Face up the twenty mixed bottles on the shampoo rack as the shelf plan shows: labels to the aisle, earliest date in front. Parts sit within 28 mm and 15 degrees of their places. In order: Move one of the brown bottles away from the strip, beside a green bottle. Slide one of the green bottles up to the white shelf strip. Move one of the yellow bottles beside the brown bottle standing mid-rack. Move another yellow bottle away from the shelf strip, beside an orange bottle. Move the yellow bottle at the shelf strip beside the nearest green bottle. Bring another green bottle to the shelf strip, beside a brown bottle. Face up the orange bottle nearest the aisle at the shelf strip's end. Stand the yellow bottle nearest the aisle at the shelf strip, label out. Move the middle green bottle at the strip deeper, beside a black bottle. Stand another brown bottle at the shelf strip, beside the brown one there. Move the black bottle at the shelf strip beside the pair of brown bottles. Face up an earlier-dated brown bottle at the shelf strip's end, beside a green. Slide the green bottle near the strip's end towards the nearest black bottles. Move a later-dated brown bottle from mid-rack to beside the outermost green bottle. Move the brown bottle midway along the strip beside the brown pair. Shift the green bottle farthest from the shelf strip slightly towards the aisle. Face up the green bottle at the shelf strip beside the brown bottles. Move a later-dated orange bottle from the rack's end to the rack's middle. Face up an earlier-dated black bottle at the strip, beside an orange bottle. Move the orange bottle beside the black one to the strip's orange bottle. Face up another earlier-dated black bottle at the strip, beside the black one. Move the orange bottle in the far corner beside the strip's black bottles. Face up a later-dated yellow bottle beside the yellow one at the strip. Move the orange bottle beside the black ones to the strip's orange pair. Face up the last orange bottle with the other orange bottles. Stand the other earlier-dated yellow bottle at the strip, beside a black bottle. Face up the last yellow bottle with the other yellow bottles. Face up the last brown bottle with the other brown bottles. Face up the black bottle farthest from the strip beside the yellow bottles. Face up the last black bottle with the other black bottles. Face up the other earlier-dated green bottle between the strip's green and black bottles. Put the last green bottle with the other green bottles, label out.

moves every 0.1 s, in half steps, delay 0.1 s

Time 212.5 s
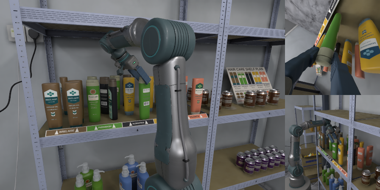C512 R502527453556573539440504580039e517488349

R467496492499460499500
R468490489500462500500
R469486487498462501500
R470484485498460501500
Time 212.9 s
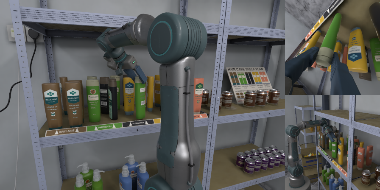C512 R495526452544573553420505559039e522487341

R471482483500460500500
R470482477500462500500
R470484471498462501500
R468488469498460501500
